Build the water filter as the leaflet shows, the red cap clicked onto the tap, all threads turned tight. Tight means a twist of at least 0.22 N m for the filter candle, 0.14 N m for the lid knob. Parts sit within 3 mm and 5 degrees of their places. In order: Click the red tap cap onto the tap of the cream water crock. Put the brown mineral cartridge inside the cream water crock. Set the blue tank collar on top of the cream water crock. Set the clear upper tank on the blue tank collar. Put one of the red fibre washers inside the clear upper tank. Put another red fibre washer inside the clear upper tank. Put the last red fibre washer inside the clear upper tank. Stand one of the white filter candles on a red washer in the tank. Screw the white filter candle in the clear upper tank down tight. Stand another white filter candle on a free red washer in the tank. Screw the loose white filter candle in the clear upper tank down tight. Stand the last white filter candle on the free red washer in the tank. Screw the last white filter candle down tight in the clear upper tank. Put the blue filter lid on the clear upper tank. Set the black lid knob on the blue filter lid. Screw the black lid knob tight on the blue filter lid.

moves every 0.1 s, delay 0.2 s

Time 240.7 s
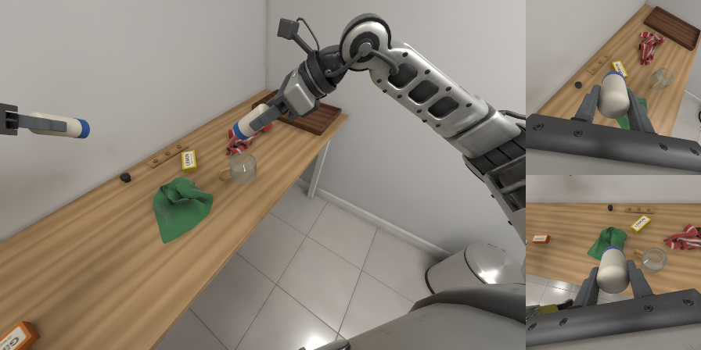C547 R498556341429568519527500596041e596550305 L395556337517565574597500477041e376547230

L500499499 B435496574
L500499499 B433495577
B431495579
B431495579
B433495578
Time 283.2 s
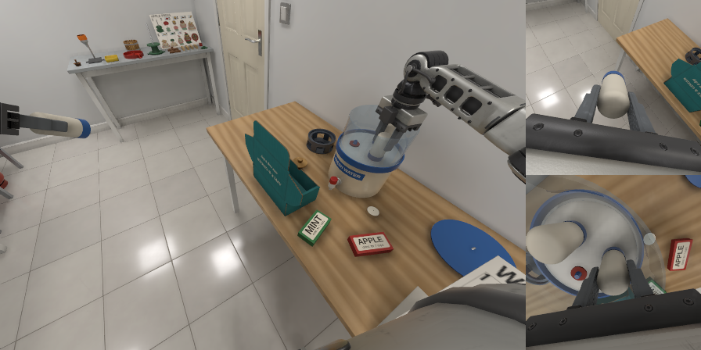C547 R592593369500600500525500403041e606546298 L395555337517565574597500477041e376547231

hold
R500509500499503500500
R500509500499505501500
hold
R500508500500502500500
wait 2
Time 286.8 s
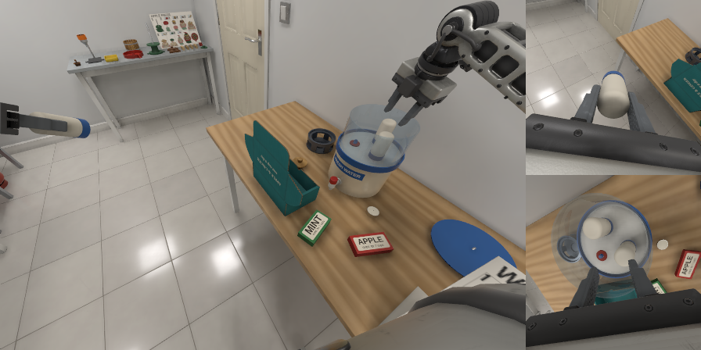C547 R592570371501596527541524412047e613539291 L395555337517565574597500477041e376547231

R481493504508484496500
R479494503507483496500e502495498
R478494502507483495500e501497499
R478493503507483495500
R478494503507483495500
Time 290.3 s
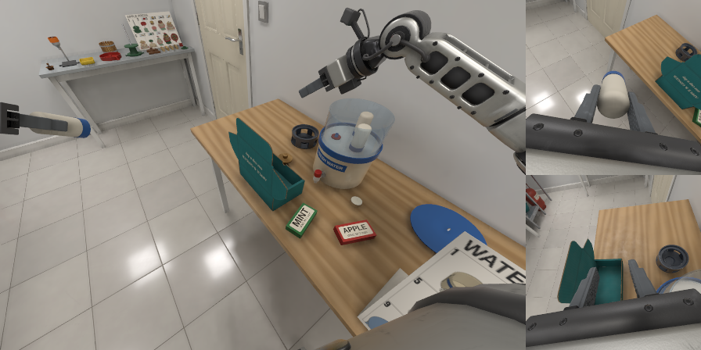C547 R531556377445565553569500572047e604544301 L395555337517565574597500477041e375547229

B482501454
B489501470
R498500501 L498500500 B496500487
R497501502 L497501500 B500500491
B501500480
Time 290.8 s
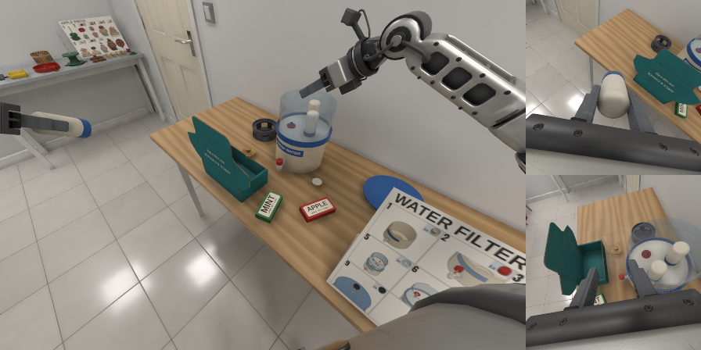C547 R531555377445565553569500572047e606544298 L395555338517565574597501477041e375547232

R501500500 L501499500 B500500464
B500500451
R502500499 L502499501 B500500441
R501500500 B500500433
L501500501 B500500429
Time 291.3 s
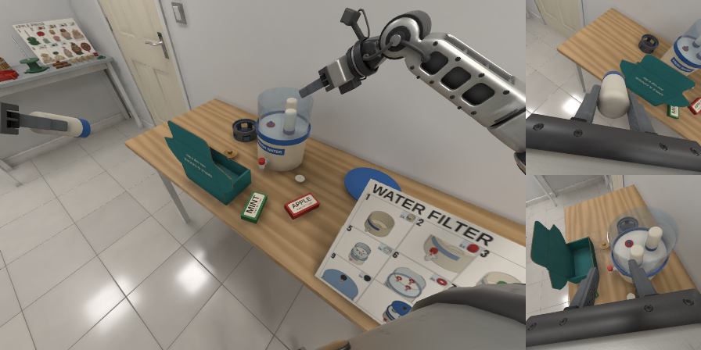C547 R531555377445565553569500572047e604544300 L395555337517565574597500477041e375547228

B500500428
B500500430
B500500436
B501500444
B501500454
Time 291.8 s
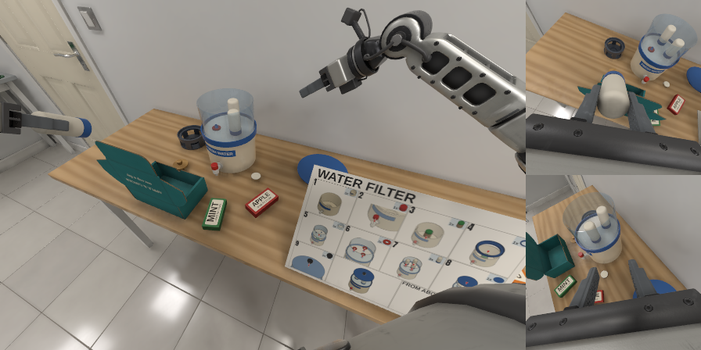C547 R531555377445565553569500572047e604544300 L395555338517565574597500477041e376547228

L499500499 B500500466
R499500500 B500500481
L499499498 B500500492
R498500500 L498500499 B501500492
B502500482
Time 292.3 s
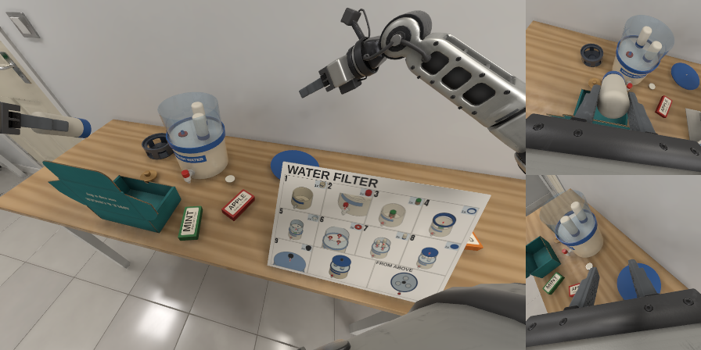C547 R531555377445565553569500572047e606544298 L395555338517565574597500477041e376547231

L501499501 B503500469
R502500500 L502499501 B504500458
R502500500 B506499448
B507499440
L501500501 B507500433
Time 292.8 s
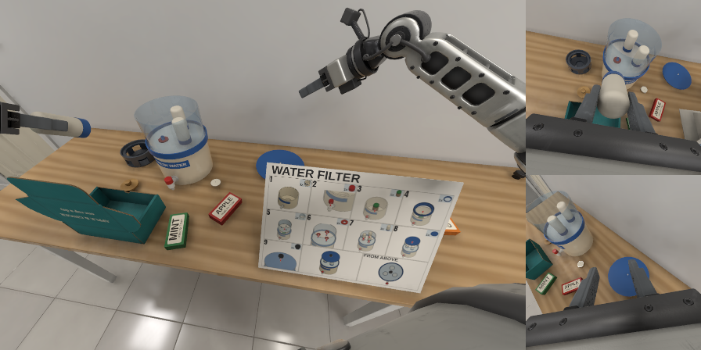C547 R531555377445565553569500572047e606544298 L395555338517565574597500477041e376547231

R501500500 B507500428
B508499425
L501499500 B508499423
B508500423
B508500425
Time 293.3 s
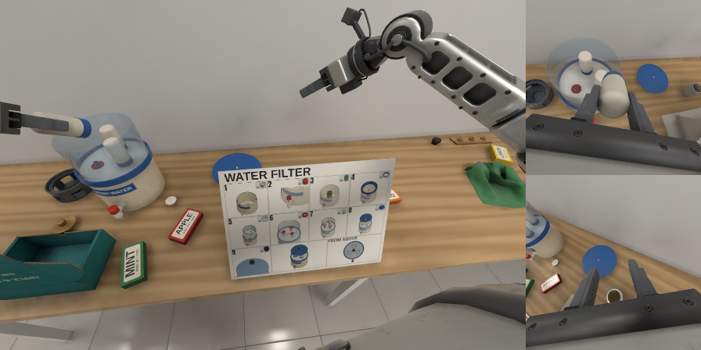C547 R531555377445565553569500572047e604544300 L395555338517565574597500477041e376547227

B508499428
B507499433
B506500440
L499499499 B505500449
B504500458
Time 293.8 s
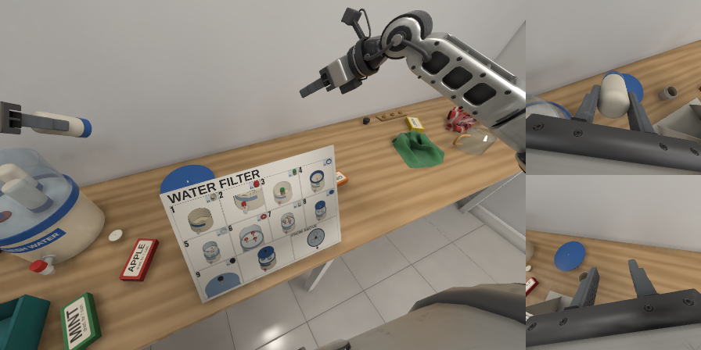C547 R531555377445565553569500572047e605544299 L396555338517565574597500477041e376547228

R499500500 L499500499 B504500468
B503500479
R498500500 L499500499 B501500491
R498500500
L499499498
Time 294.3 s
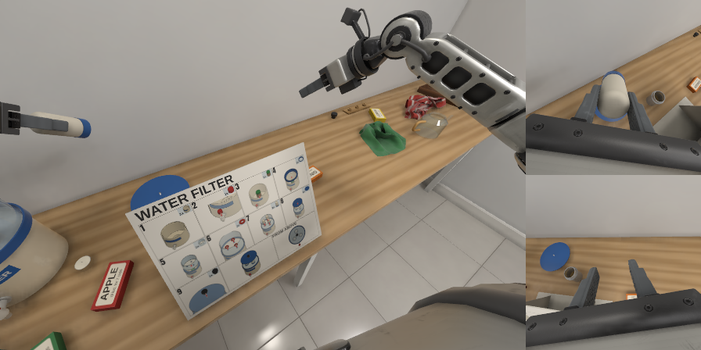C547 R531555377445565553569500572047e606544298 L395555337517565574597500477041e376547230

hold
hold
hold
hold
L491491493496498501500
L481481486492495501500
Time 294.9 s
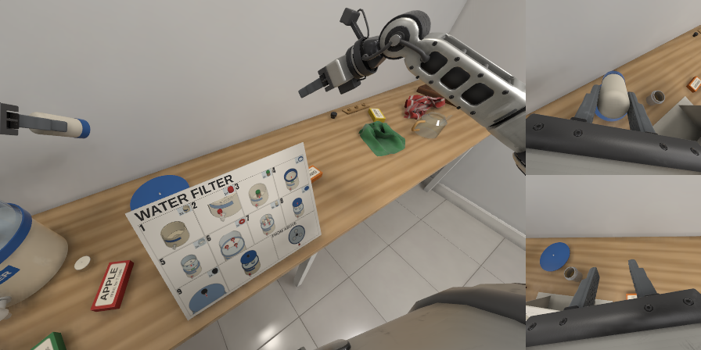C547 R530555377445565553569500572047e606544298 L395555337517565574597500477041e376547231

L471474479488493501500
L465473474486492502500
L460479471484491502500
L458491468483490501500
L457506467484490501500
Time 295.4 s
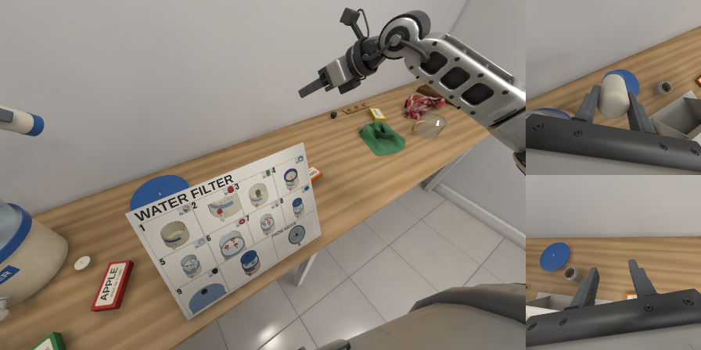C547 R530555377445565553569500572047e606544298 L381544327508579561599500488041e375540232

L456516467484491500500
L456521467484491500500
L457523467484491500500
L458523467485491499500
L458522467485491499500
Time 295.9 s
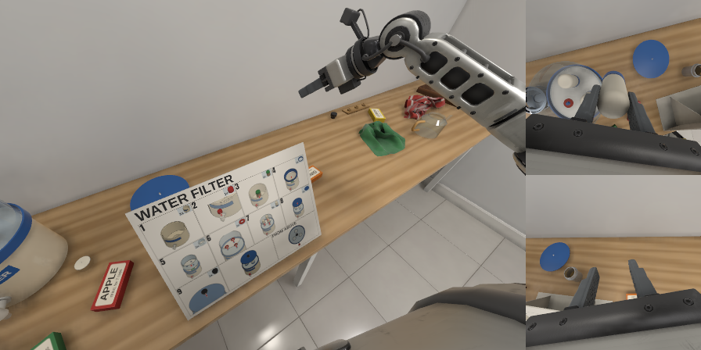C547 R530555377445565553569500572047e606544298 L360549311500593537600499504041e374535230

L458521467485491499500
L460521469485492498500
L466527473487493498500
L474532479491495499500
L486532489495497500500
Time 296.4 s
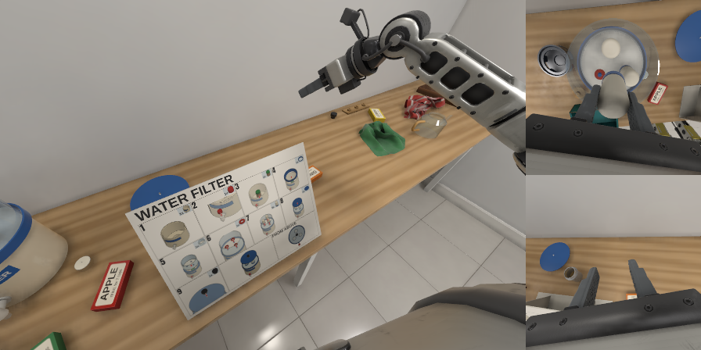C547 R530555377445565553569500572047e606544298 L337561293499600509598499521041e374533232

L496526497
L500515500
hold
hold
hold
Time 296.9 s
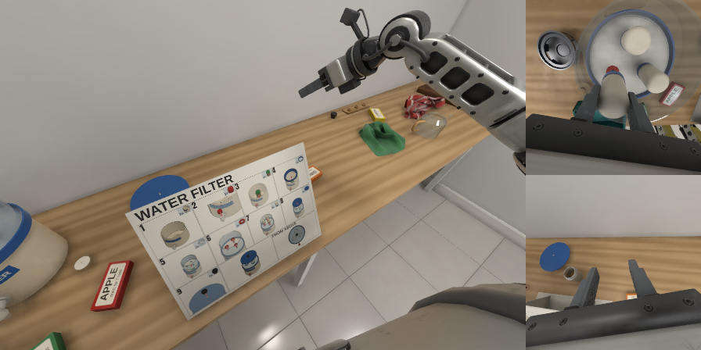C547 R530555377445565553569500572047e606544298 L329576287500600500596500526041e374536233

L500511501
L499524501
L499529500
L500527500
L500520499
L500513500
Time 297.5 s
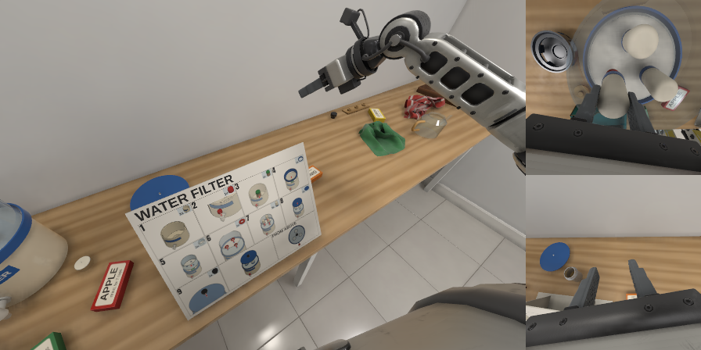C547 R530555377445565553569500572047e606544298 L329584287500600500596500526041e375539232

L500506500
hold
hold
L500501500500520500500
L500501501500541500500
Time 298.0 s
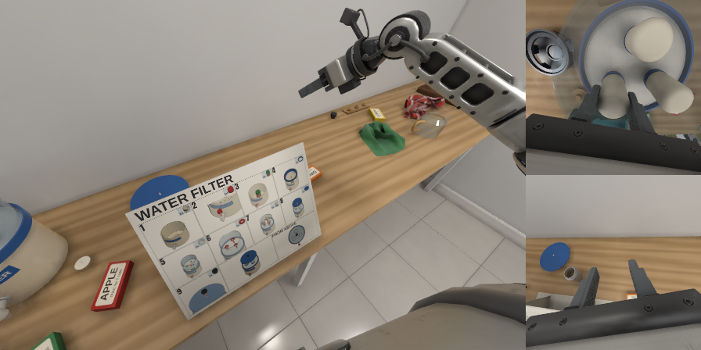C547 R530555377445565553569500572047e606544298 L329590287500600500596500526041e375542231

L500501501500549500500
L500501501500549500500
L500501500500549500500
L500501500500549500500
L500501501500549500500
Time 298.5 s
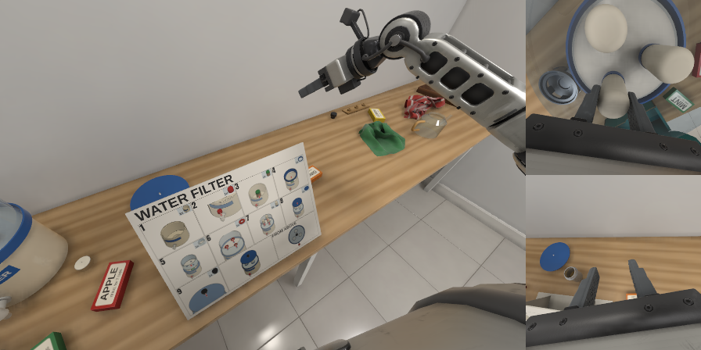C547 R530555377445565553569500572047e606544298 L329591287500600500592500461041e374541231

L500501501500549500500
L500501501500549500500
L500501501500549500500
L500501501500549500500
L500501501500548500500
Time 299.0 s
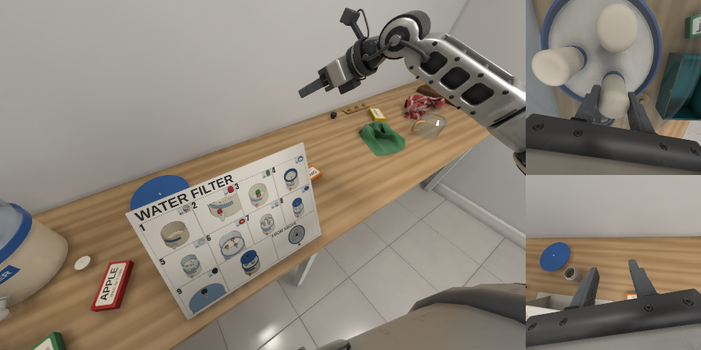C547 R530555377445565553569500572047e606544298 L329591287500600500525500403041e374540231

L500501501500548500500
L500501501500546500500
L500501501500529500500
L500501501500510500500
hold
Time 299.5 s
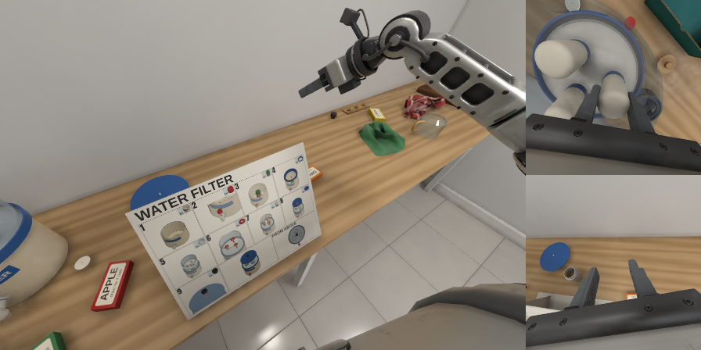C547 R530555377445565553569500572047e606544298 L329591287500600500446500416041e374540231

hold
L500502501500500500510
L500502501500500500506
hold
hold
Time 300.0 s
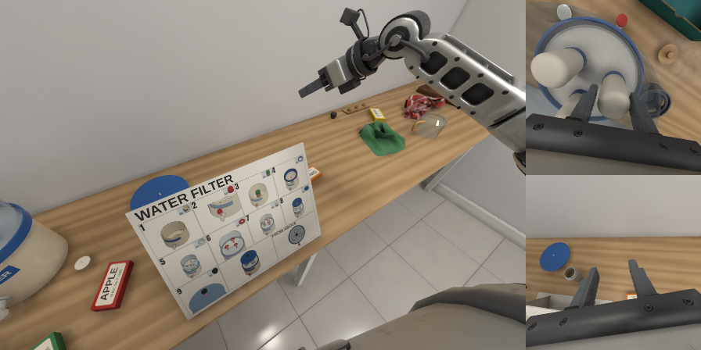C547 R530555377445565553569500572047e606544298 L329591287500600500432500427051e374540231

L500499499500487500500
L499499500500465500500
L499500500500450500500
L500500500500445500500
L500500500500444500500
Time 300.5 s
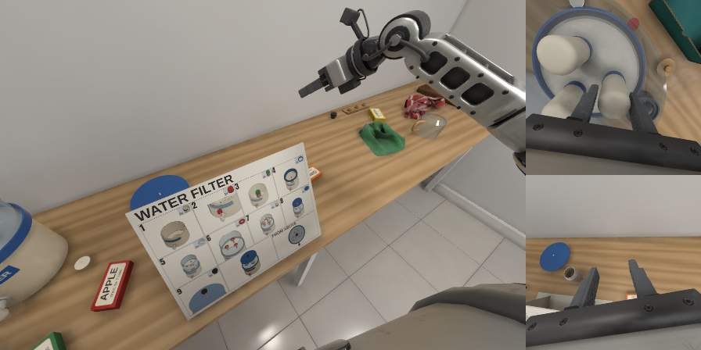C547 R530555377445565553569500572047e606544298 L329591287500600500461500408047e374540231

L500500500500444500500
L500500500500445500500
L500499500500445500500
L500500500500445500500
L500500500500445500500
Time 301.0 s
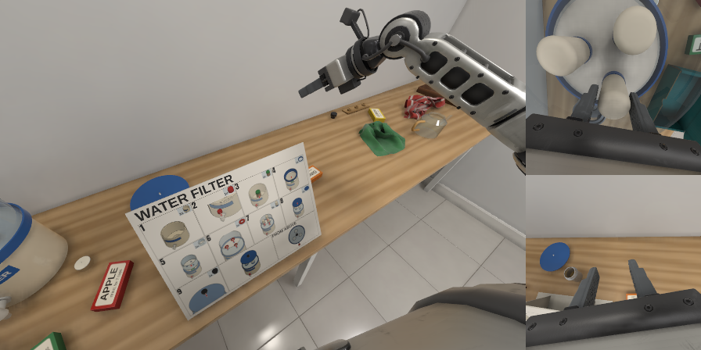C547 R530555377445565553569500572047e606544298 L329591287500600500560500420047e374541231

L500500500500445500500
L501500500500445500500
L501500500500444500500
L500500500500444500500
L500500500500445500500
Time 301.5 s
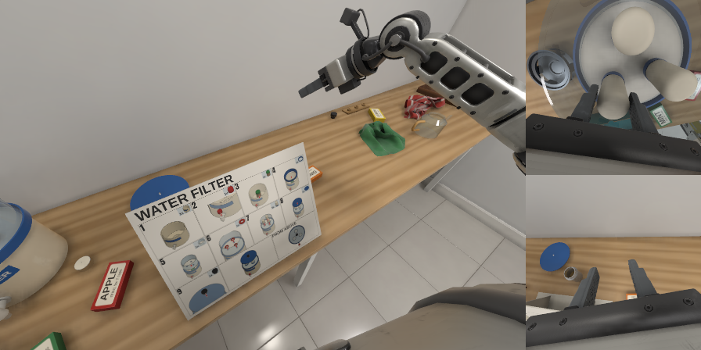C547 R530555377445565553569500572047e606544298 L329591287500600500599500512047e375541231

L500500500500445500500
L500500500500445500500
L500500500500445500500
L500500501500445500500
L500500501500445500500
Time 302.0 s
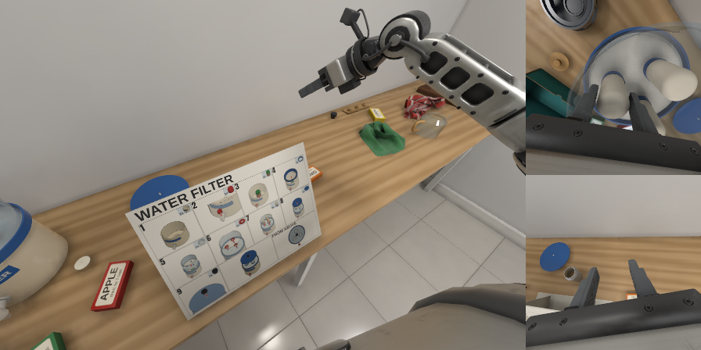C547 R530555377445565553569500572047e606544298 L329591287500600500540500592047e375542231

L500500500500444500500
L500499499500444500500
L500500500500445499500
L500500500500445499500
L500500500499445500500
